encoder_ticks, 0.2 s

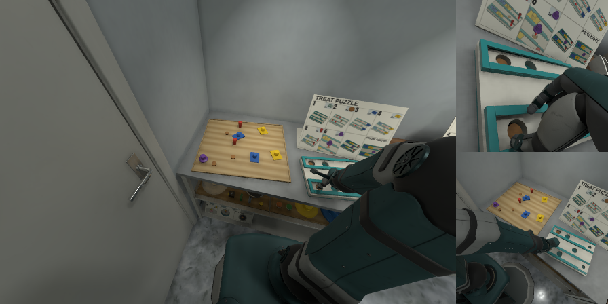R joints 32 5 144 -6 9, 410 -194 60, 6 8 -100, 77 -64 0, 22, tips 15 21 124, 15 72 125, 7 44 72. Torso joints 530. Base. Camera 17 183 678, 64 9 -76, 14 -99 0
2412,2102,3684,1981,2154,22,15,21,124,15,72,125,7,44,72,530,0,0,2048

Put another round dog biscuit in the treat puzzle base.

2379,2058,3681,2023,2185,22,15,20,125,15,72,125,6,44,74,530,0,0,2048
